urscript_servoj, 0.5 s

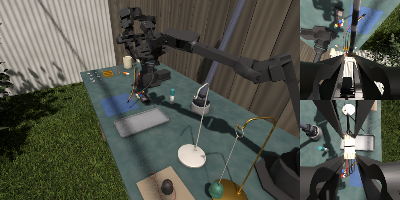R joints 41 -10 91 19 84 128, 283 -192 297, -2 41 -91, 100 5 0, 22. L joints 65 30 46 19 55 -25, 281 -138 298, 6 -78 -63, 100 7 1, 22. Camera 619 479 526, -44 -73 -53, -85 52 -1
servoj([0.7075, -0.1821, 1.5883, 0.3338, 1.4746, 2.2402]) # right
rq_move(168) # right
servoj([1.1360, 0.5309, 0.8098, 0.3388, 0.9659, -0.4402]) # left
rq_move(168) # left

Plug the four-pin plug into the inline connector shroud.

servoj([0.7167, -0.1677, 1.5731, 0.3258, 1.4729, 2.2518]) # right
rq_move(207) # right
servoj([1.1329, 0.5310, 0.8095, 0.3388, 0.9659, -0.4398]) # left
rq_move(187) # left
